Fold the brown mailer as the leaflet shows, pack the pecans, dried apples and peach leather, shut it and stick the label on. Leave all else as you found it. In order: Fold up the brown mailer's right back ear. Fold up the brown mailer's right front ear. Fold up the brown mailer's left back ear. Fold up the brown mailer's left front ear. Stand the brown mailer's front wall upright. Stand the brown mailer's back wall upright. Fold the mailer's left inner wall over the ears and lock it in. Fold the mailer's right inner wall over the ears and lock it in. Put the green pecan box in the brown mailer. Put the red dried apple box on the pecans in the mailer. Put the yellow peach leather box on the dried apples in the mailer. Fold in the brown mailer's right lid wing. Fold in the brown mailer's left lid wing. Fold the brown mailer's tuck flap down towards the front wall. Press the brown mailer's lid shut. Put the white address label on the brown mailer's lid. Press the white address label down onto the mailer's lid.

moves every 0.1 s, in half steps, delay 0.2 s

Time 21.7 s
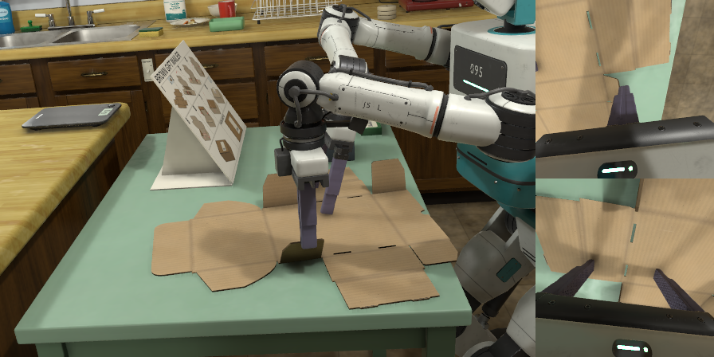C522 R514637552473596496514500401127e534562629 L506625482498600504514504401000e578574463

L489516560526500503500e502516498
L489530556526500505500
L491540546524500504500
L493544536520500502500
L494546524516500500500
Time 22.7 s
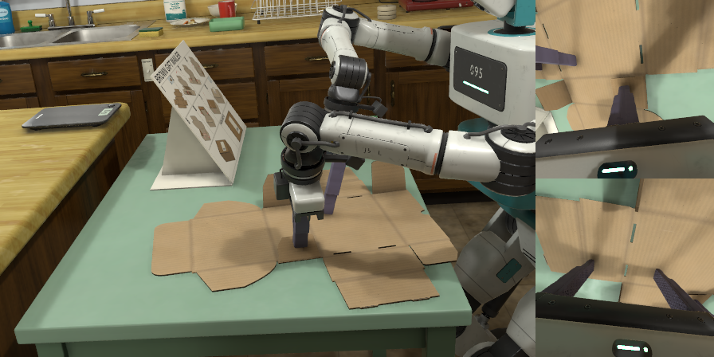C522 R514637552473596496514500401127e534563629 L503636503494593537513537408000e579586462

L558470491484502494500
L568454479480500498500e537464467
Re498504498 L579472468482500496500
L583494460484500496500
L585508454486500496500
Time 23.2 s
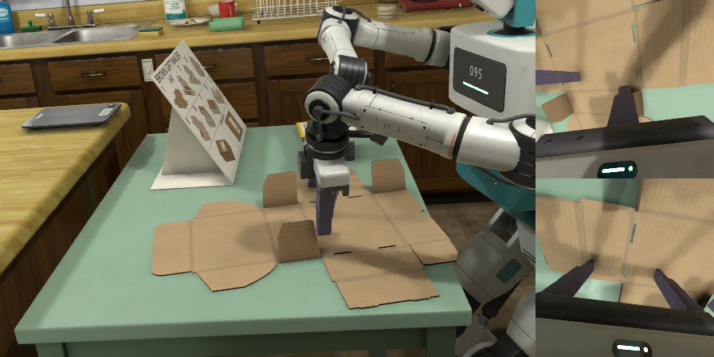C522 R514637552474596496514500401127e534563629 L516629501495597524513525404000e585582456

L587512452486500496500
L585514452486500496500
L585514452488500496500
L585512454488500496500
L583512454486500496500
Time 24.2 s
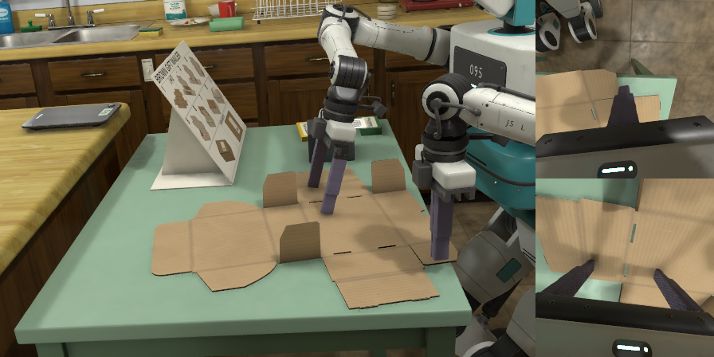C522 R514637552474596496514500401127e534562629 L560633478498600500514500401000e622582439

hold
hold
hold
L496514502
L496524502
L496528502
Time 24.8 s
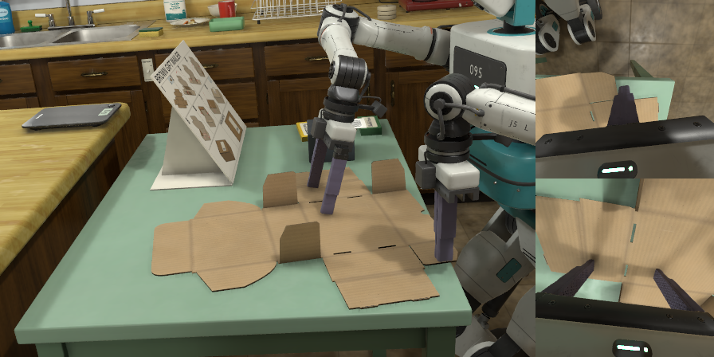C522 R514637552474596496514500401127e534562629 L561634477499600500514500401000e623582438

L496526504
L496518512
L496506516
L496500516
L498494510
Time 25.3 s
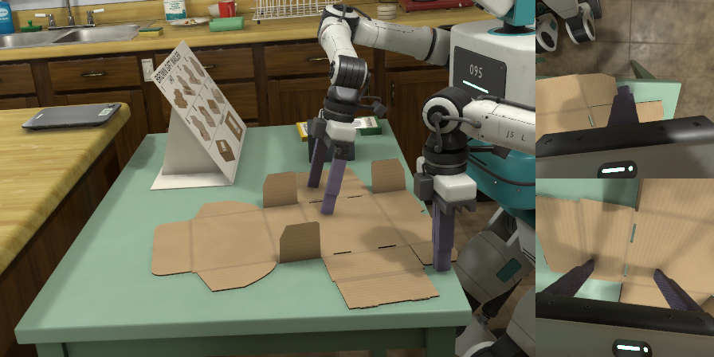C522 R514637552474596496514500401127e534562629 L560639479499600499514499401000e622583439

L496484510502502500500
L496476512
L494472516
L494468520
L493466530e480484506
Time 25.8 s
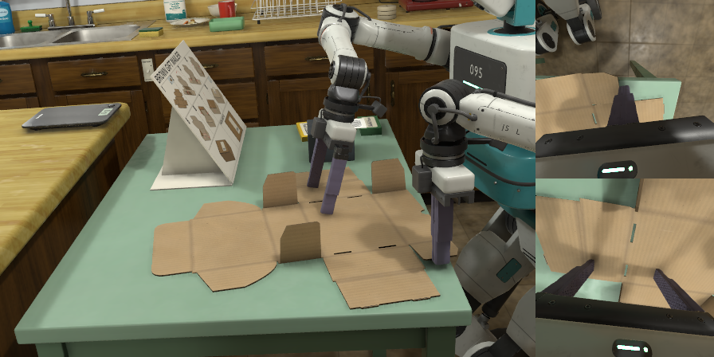C522 R514637552474596496514500401127e534562629 L560636480500600498514498401000e620583439

L491466542506500500500e474480507
L489472556514500502500
L489484566524502503500
L488502572526502503500
L487504564526500503500
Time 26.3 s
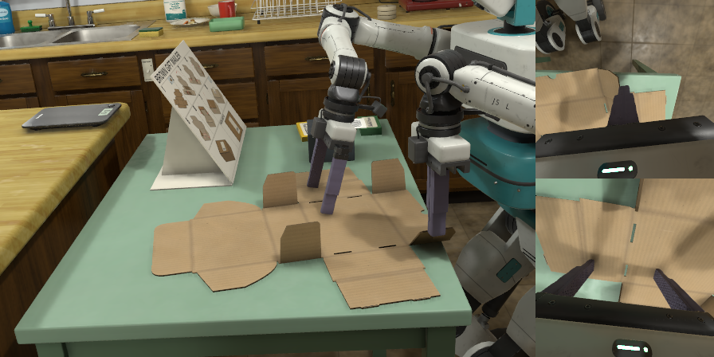C522 R514637552473596496515500401127e534562629 L559625487499600501514501401000e615578440

L489516560526500503500
L491528556528500505500
L491538546524500504500
L493544536520500502500
L494546524516500500500
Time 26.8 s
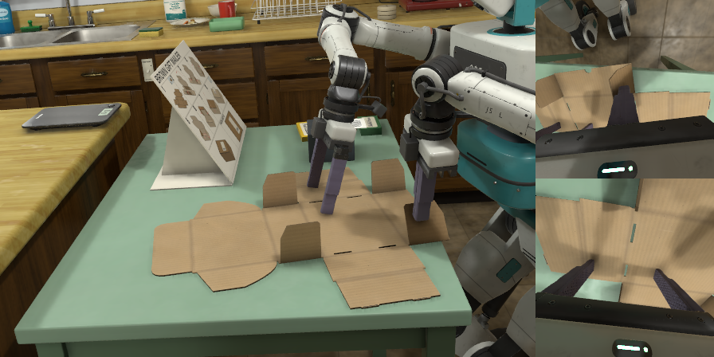C522 R514637552474596496515500401127e534562629 L557628505496597525513525404000e614582440

L496542514512500500500
L496530508
L500526506500500500500
L512514506492500498500
L528500509484500496500
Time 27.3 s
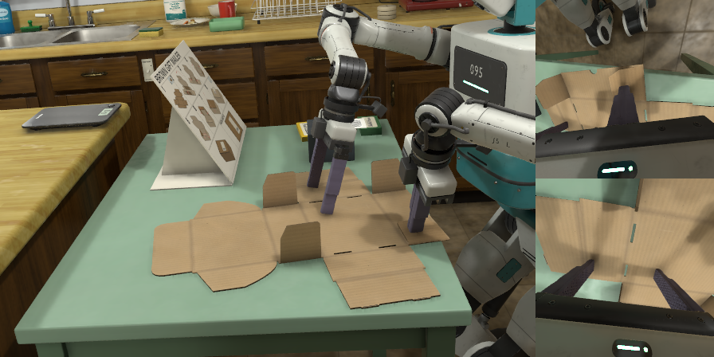C522 R514637552473596496515500401127e534562629 L556636510494593537512538408000e618586439

L558490507478502492500
L570484497474500493500e496476502
L562486481472500495500e500474500
L549492469472500495500
L527494459474500493500
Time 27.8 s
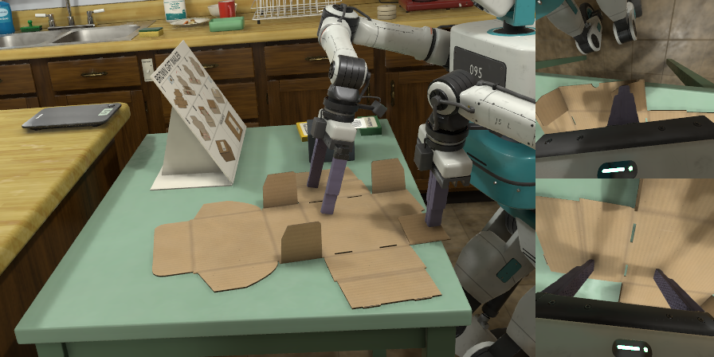C522 R514637552474596496515500401127e534562629 L566634511496598522513522403000e616583440

L507494456478500494500
L499498470486500496500
hold
hold
hold
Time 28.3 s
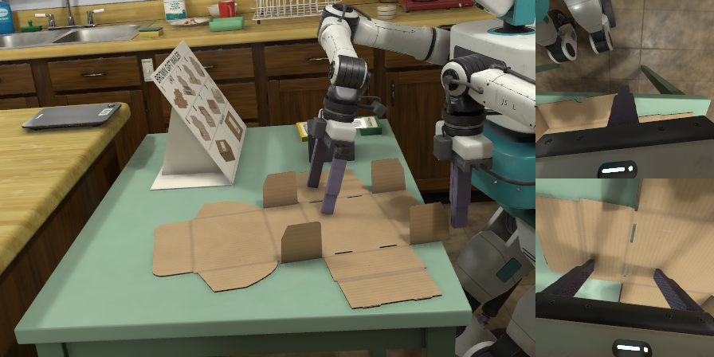C522 R514637552474596496515500401127e534562629 L573632502499600500514500401000e614579440

hold
hold
L486500500
L476498500500498500500
L474488497
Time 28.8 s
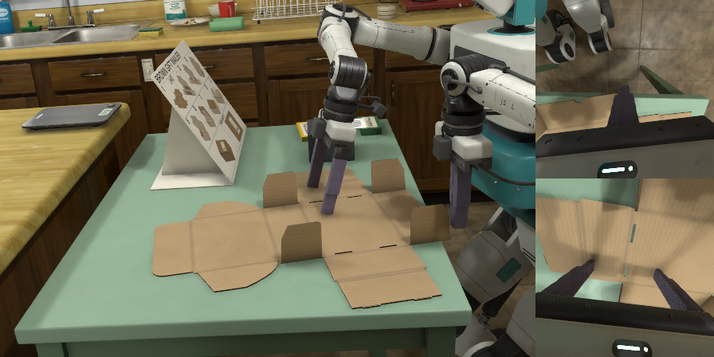C522 R514637552474596496515500401127e534562629 L573632502500600500513500401000e614579441

L474476497
L468468497
L462466495
L452468495
L446472495
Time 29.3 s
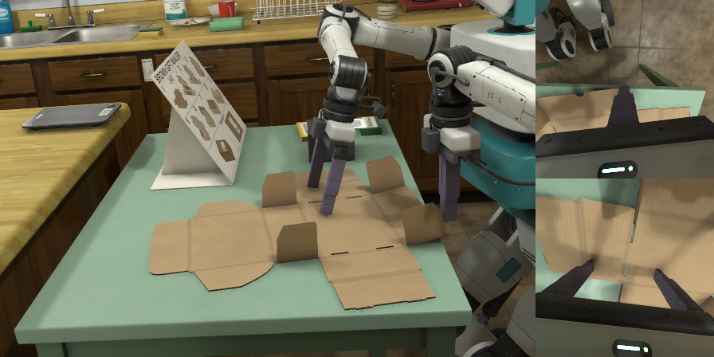C522 R514637552473596496513500401127e534562629 L568627501501600500514500401000e609578442

L438480493
L432490493
L428502492e470496515
L430516493e474500513
L440528493e476504513
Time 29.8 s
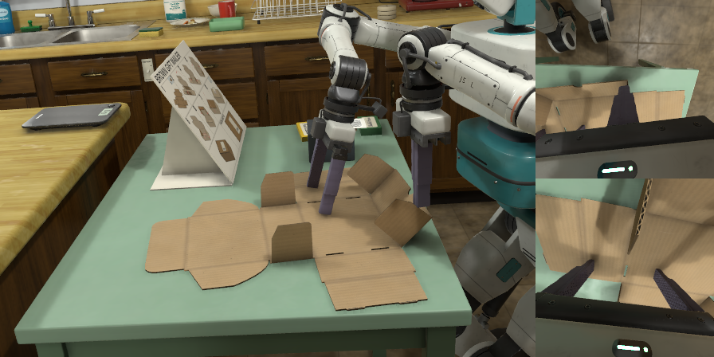C522 R514637552473596496512500401127e534562628 L555619500501600500514500401000e601575446

L452532495e478512512
L472530497e488512506
hold
hold
L500522500
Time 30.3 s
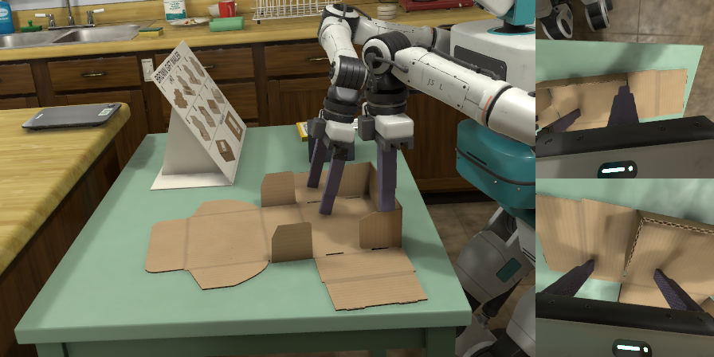C522 R514637552473596496512500401127e534562628 L541620499499600499514499401000e594574450

R504522502500498498500
R502508500500502510500
R498494498498506522500
R496492498497504530500
R500492498497500532500
R502496500497500532500
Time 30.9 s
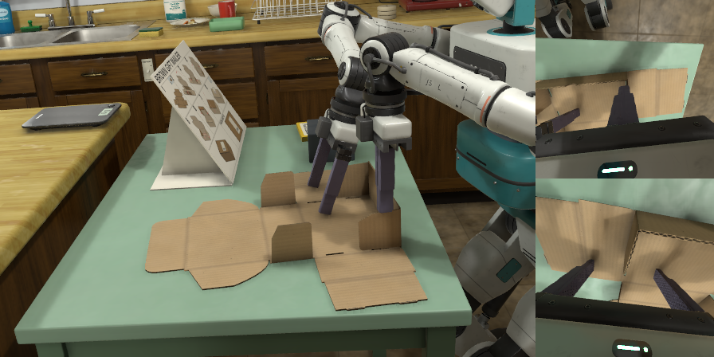C522 R514636552464593496510500401128e535560628 L540620499499600499514499401000e594574450

R502498500497500534500
R502500500497500534500
R502498498495500532500
R502498498495500532500
R500500500497500532500
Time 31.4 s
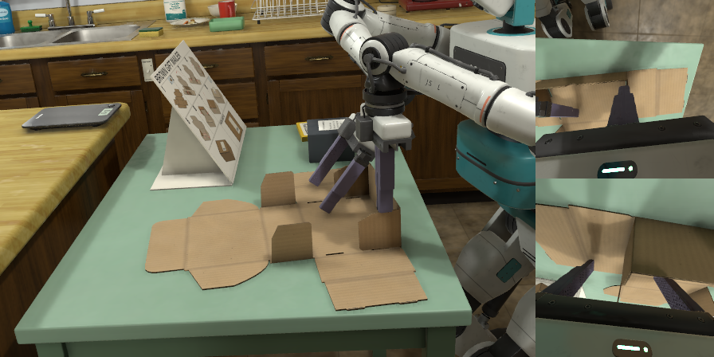C522 R514635552436577494510500400128e537555622 L540620498499600499514499401000e594574450

R494502500500500520500
R490506498
R490512498
R496518498
R500522500
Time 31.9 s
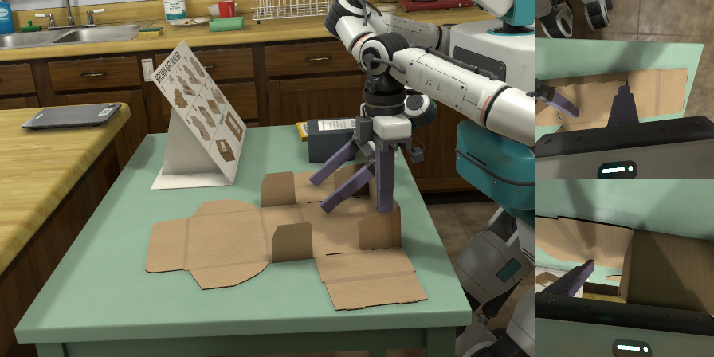C522 R514635552421561492510500400128e538556615 L540620498499600499514499401000e594574450

R500528500
R500530502
hold
hold
R500528502 L488502488502504498500
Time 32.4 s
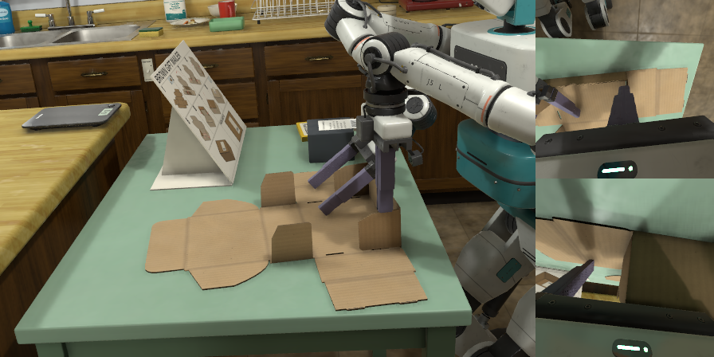C522 R513635551420560492510499401127e538556614 L540620499498600499514499401000e594574450

R498526502 L469488475502508498500e500478504
R500524502 L435498467500506502500e488478512
L411510470500504506500e468494523
L397524472500502506500e459504529
L395528472500500508500
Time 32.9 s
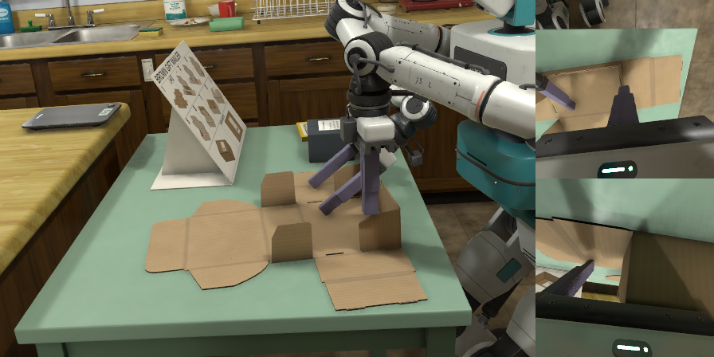C522 R513635551420560492510500401127e538556615 L531619494498600500510500401000e592571452

L397530472498500508500
L397530472498500508500
L395530474498500508500
L396530476498500508500
L408528490
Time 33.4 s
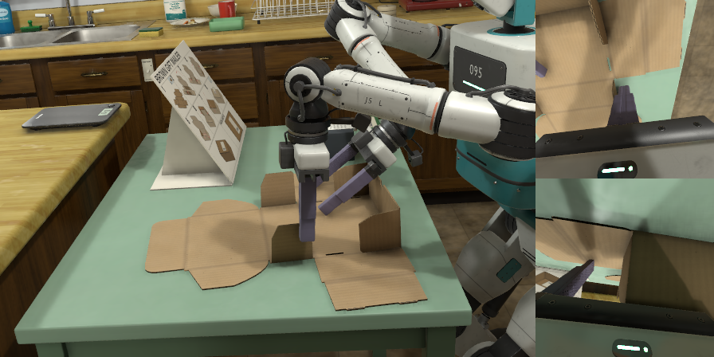C522 R513635551420560492510500400127e538556614 L503626486493600500510500400000e579573462

L426524510500500502500
L457516533500500498500
L487510546500500494500
L507504532500500490500
L520500512500500488500
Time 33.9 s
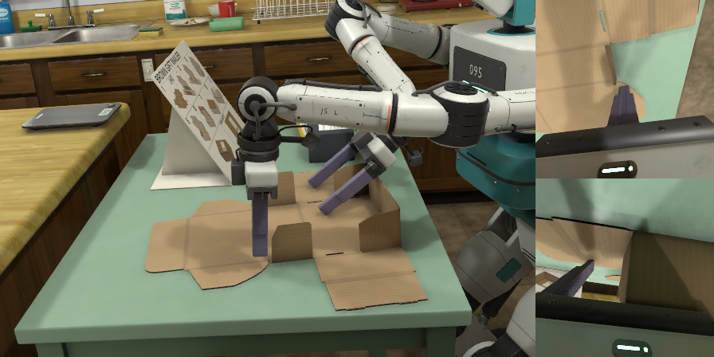C522 R513635551420560492510500400127e538556614 L485631488493600500510500400000e565575483

L522490504500500492500
L522478502
L528472503e521480462
L532470503e527480457
L538472503500500508500
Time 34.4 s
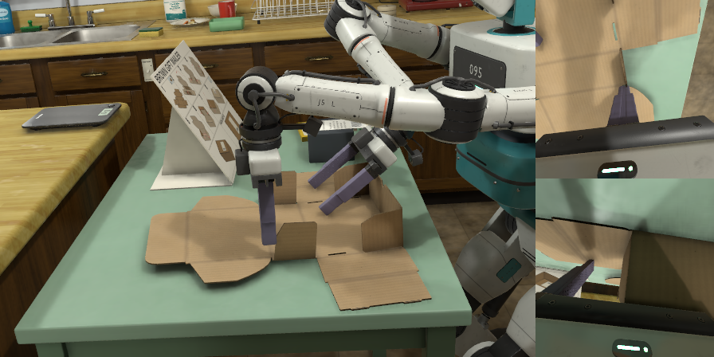C522 R513635551421560491511499401128e538556615 L490628492498600500510500400000e564574485

L542476505500500518500
L546480505500500522500
L554486507500500524500
L560494507497500528500
L566506507497500530500
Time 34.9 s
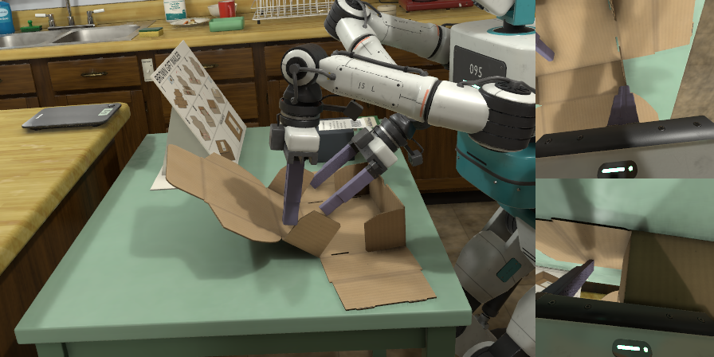C522 R513635551420560491511499401128e538556615 L500619493482598498510499400000e576571465

L564518509499500528500
L558528509500500520500
L546532507500500512500
L524526505
L506520502
